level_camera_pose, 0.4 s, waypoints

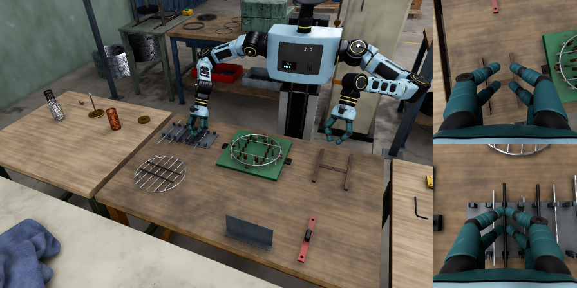R -144 830 1155, -23 84 -49, -91 0 42, 0, tips 19 -6 131, 19 7 131, -19 9 131, -19 -9 131. L 411 706 902, -30 85 -43, -82 0 57, 14, tips 19 15 131, 19 -15 131, -19 -15 131, -19 15 131. Base. Camera 871, -3 61 79, 100 6 0
R464707539477584451409500542000t500500500i500500500m500500500r500500500 L603677476470585457418500557014t500500500i500500500m500500500r500500500 B500500500

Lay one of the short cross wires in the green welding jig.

R459698541477584450409500542000t500502499i500497499m500495498r500504498 L603676475470585457418500557015m500499500r500499500 B500501500
